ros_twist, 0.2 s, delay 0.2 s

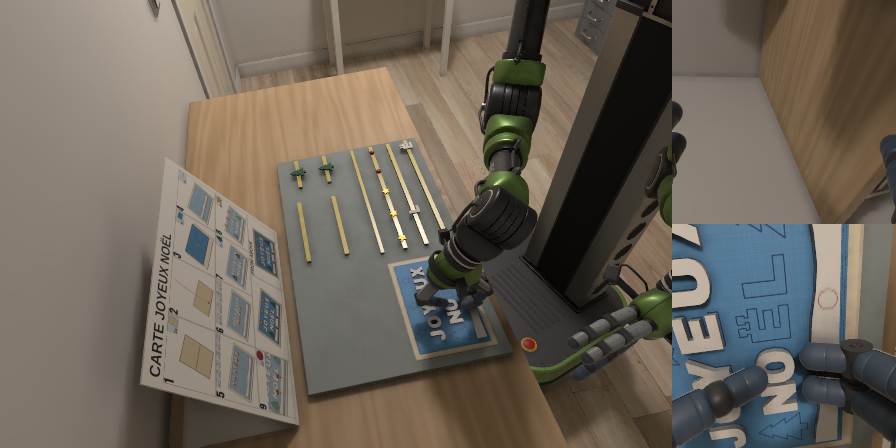R 531 155 21, -9 3 -100, -94 33 10, 19, tips 0 -18 128, 12 18 131, -12 18 131. L 491 370 144, 94 -5 -34, -34 2 -94, 126, tips 0 75 145, 12 -74 147, -12 -74 147. Base. Camera 868 469 776, -25 -61 -76, -88 47 -9

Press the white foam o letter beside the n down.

right_twist: {linear: {x: -0.001, y: -0.005, z: 0.044}, angular: {x: 0.00, y: 0.00, z: 0.00}}
right_gripper: {position: 0.032}
right_thumb: {thumb_x: 0.000, thumb_y: -0.022, thumb_z: 0.002}
right_index: {index_x: 0.000, index_y: 0.012, index_z: 0.000}
right_middle: {middle_x: 0.000, middle_y: 0.012, middle_z: 0.000}
left_twist: {linear: {x: 0.000, y: 0.000, z: 0.000}, angular: {x: 0.00, y: 0.00, z: 0.00}}
left_gripper: {position: 0.126}
left_thumb: {thumb_x: 0.000, thumb_y: 0.000, thumb_z: 0.000}
left_index: {index_x: 0.000, index_y: 0.000, index_z: 0.000}
left_middle: {middle_x: 0.000, middle_y: 0.000, middle_z: 0.000}
cmd_vel: {linear: {x: 0.000, y: 0.000}, angular: {z: 0.00}}
